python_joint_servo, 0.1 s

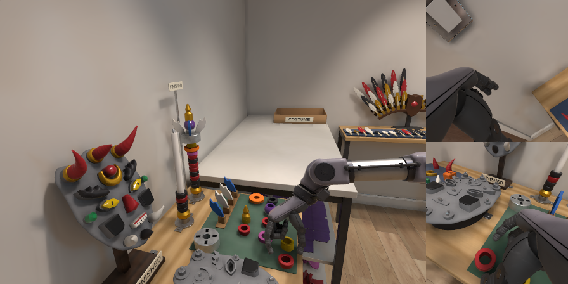R joints -23 15 106 42 -51 -6, 323 -247 37, -11 41 -91, 99 13 -6, 38, tips 15 10 124, 24 83 126, 5 44 74, -11 40 66, -27 38 59. L joints 25 25 92 25 -80 1, 592 424 282, 0 0 -100, -100 0 0, 96, tips 15 12 123, 26 -105 124, 5 -106 125, -16 -106 122, -40 -102 103. Torso joints 650. Base. Camera 307 264 500, 35 -89 -30, -94 -34 -6
right.servo_j([-0.395, 0.263, 1.849, 0.730, -0.895, -0.097])
right.gripper.move(0.038)
right.move_thumb(0.015, 0.010, 0.124)
right.move_index(0.024, 0.083, 0.126)
right.move_middle(0.005, 0.044, 0.074)
right.move_ring(-0.011, 0.040, 0.066)
right.move_little(-0.027, 0.038, 0.059)
left.servo_j([0.438, 0.439, 1.610, 0.435, -1.398, 0.017])
left.gripper.move(0.096)
left.move_thumb(0.015, 0.012, 0.123)
left.move_index(0.026, -0.105, 0.124)
left.move_middle(0.005, -0.106, 0.125)
left.move_ring(-0.016, -0.106, 0.122)
left.move_little(-0.040, -0.102, 0.103)
torso.move(0.650)
base.move(0.000, 0.000, 0.000)

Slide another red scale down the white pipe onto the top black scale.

right.servo_j([-0.388, 0.242, 1.831, 0.721, -0.891, -0.112])
right.move_index(0.024, 0.082, 0.126)
right.move_ring(-0.012, 0.040, 0.065)
left.servo_j([0.438, 0.440, 1.610, 0.436, -1.398, 0.017])
